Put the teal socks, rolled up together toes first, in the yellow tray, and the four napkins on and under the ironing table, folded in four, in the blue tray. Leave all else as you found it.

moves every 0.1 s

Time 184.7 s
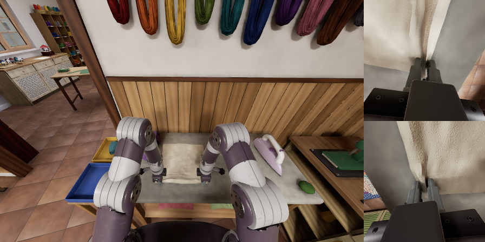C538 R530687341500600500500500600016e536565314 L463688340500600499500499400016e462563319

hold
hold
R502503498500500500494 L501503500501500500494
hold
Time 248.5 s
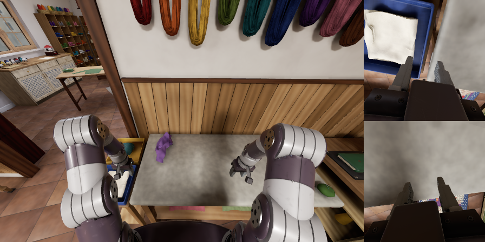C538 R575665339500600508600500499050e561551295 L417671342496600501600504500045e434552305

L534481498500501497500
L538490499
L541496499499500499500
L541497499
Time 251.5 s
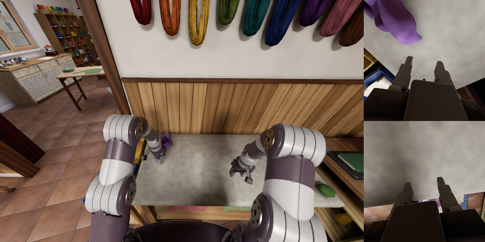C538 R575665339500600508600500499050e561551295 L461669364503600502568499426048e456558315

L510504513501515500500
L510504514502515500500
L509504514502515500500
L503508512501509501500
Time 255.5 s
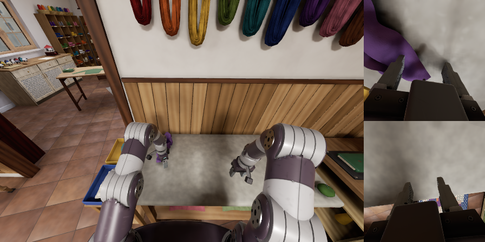C538 R575665339500600508600500499050e561551295 L464688372499600502547502412076e460575327

L500501500
L499502502500500500493
L499501503500500500493
L498501504500500500493
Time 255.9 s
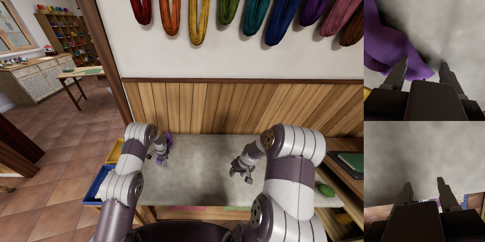C538 R575665339500600508600500499050e561551295 L464688373499600501547502412064e460576327

L498501504500500500493
L498501504500500500493
L498501504500500500493
L498501504500500500493
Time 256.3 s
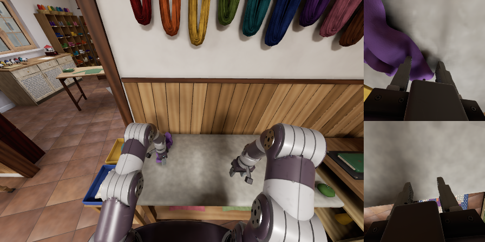C538 R575665339500600508600500499050e561551295 L462688376499600501547502412049e459577328

L498501504500500500493
L498501504501500500493
L499501504501500500493
L499502504501500501493
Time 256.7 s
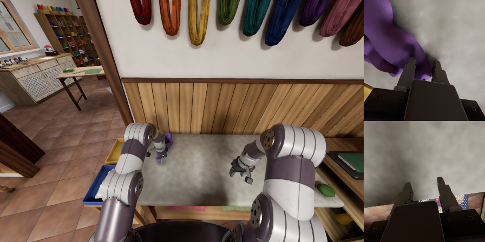C538 R575665339500600508600500499050e561551295 L461688378499600502547503412035e459578329

L498501504501500501493
L498501503502500501493
L499501502502500501493
L500501500501500500493
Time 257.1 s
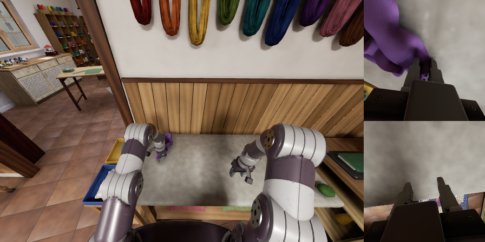C538 R575665339500600508600500499050e561551295 L460688380497600505547505412021e459578329

L501501499500500500493
L501502498500500500493
L501502498500500500495
L501501498500500500496
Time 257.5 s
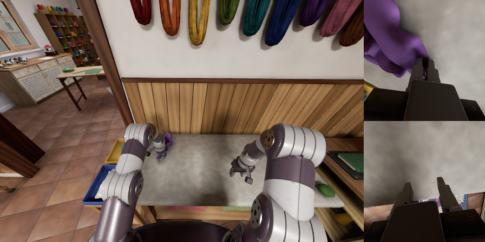C538 R575665339500600508600500499050e561551295 L460688380497600505547506412010e459578329

hold
L501502498500500500497
hold
L501502498500500500497
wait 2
L501500498
L501500498500500501500
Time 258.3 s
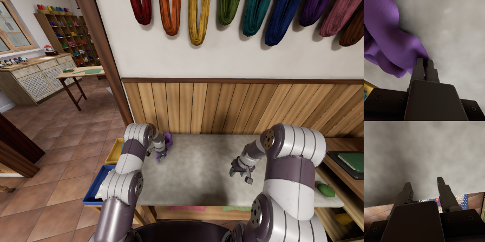C538 R575665339500600508600500499050e561551295 L460688380498600505547506412007e459578329

L502500498
L502498498501501501500
L503490497502501501497
L505481497504501502500
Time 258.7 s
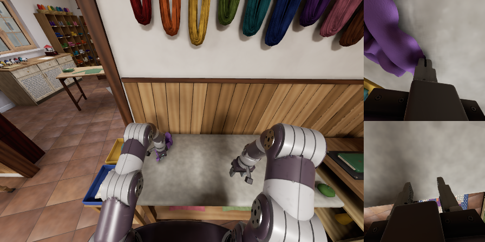C538 R575665339500600508600500499050e561551295 L461686379496600506546507412002e459576327

L505475497505502502500
L505474496504502502500
L504475497504501502500
L505476497504501503500
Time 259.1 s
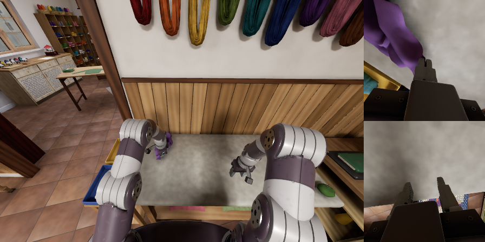C538 R575665339500600508600500499050e561551295 L462675379494599513544515411002e461567322

L508475494504503503500
L510474491505503502500
L511474489505503502500
L512475490505504503500
